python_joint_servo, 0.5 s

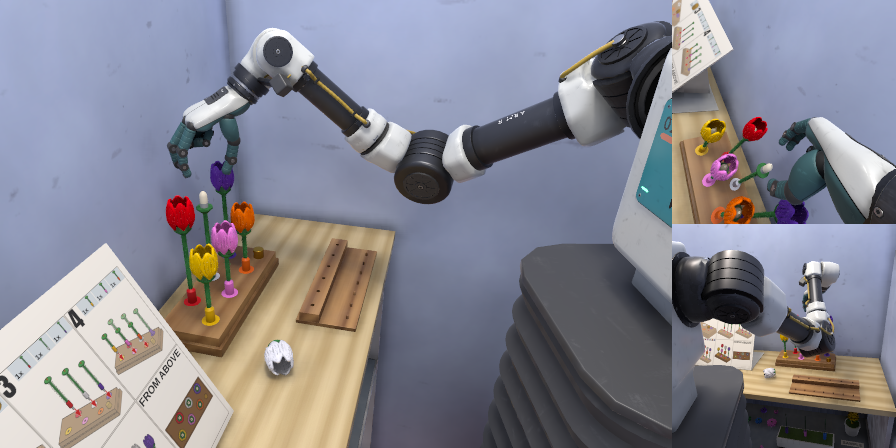R joints 43 31 88 45 -88 -20, 599 -382 263, 14 1 -99, 91 38 13, 52, tips 15 14 124, 24 81 125, 6 81 125, -10 40 66, -22 39 60. Torso joints 418. Base. Camera 413 431 597, -4 -88 -48, -100 3 3
arm.servo_j([0.745, 0.541, 1.531, 0.779, -1.536, -0.348])
arm.gripper.move(0.052)
arm.move_thumb(0.015, 0.014, 0.124)
arm.move_index(0.024, 0.081, 0.125)
arm.move_middle(0.006, 0.081, 0.125)
arm.move_ring(-0.010, 0.040, 0.066)
arm.move_little(-0.022, 0.039, 0.060)
torso.move(0.418)
base.move(0.000, 0.000, 0.000)

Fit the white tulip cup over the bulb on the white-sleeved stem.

arm.servo_j([0.353, 0.506, 1.979, 0.391, -1.505, -0.282])
arm.gripper.move(0.063)
arm.move_thumb(0.015, 0.008, 0.124)
arm.move_index(0.024, 0.086, 0.125)
arm.move_middle(0.006, 0.086, 0.125)
arm.move_ring(-0.010, 0.040, 0.065)
arm.move_little(-0.021, 0.039, 0.060)
